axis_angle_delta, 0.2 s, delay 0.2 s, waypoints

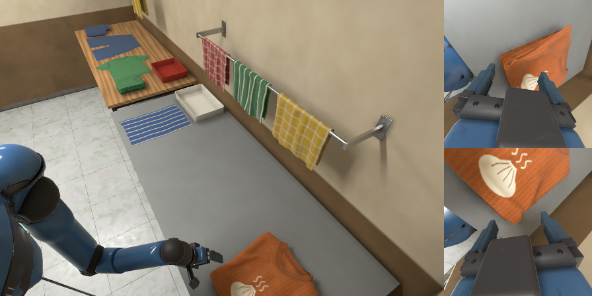R 476 -182 156, 47 1 -88, 81 -40 43, 94. L 457 48 156, 48 -1 -88, 80 -39 45, 94. Base. Camera 331 -332 1133, 32 64 -70, 89 -46 -1

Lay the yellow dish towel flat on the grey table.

right position: 1.9 1.6 2.1; rotation: 0.44 0.16 -0.88 16.6
left position: 1.9 1.6 2.2; rotation: 0.42 0.14 -0.90 16.7
base: 0.0 0.0 0.0
